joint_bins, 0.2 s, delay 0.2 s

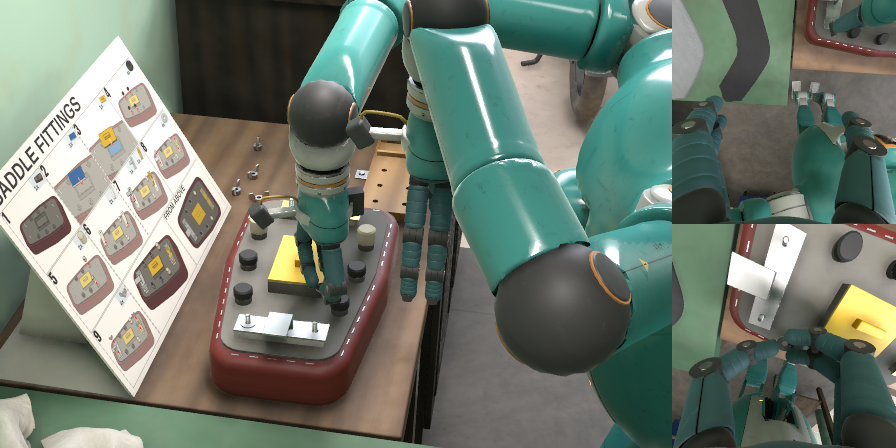R joints 121 20 -81 80 -76 86 -32, 430 117 114, -1 -1 -100, 44 -90 1, 6, tips 0 -14 129, 12 9 131, -12 9 131. L joints 121 93 -58 128 -50 106 -19, 301 250 291, 0 0 -100, 0 -100 0, 126, tips 0 75 145, 12 -74 147, -12 -74 147. Torso joints 439. Base. Camera 239 1149 912, 14 -82 -56, -98 -18 1

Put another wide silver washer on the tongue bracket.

128 123 127 122 127 128 128 0 128 128 128 128 128 128 128 128 128 128 129 128 128 128 128 127 255 128 128 128 128 128 128 128 128 128 128 128 128 128
